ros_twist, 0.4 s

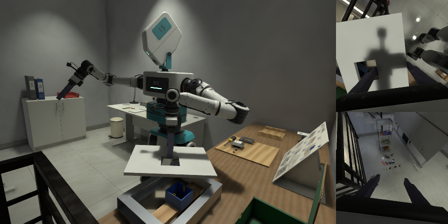R 552 -457 1119, 56 -32 -76, -50 -87 0, 88. L 350 306 947, 0 0 -100, -74 -67 0, 107. Base. Camera 911 768 1296, -74 -64 -23, -66 75 4

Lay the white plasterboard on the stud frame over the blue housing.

right_twist: {linear: {x: 0.000, y: 0.000, z: 0.000}, angular: {x: 0.00, y: 0.00, z: 0.00}}
right_gripper: {position: 0.088}
left_twist: {linear: {x: 0.029, y: 0.069, z: -0.025}, angular: {x: -0.01, y: 0.00, z: 0.42}}
left_gripper: {position: 0.097}
cmd_vel: {linear: {x: 0.001, y: 0.000}, angular: {z: 0.000}}
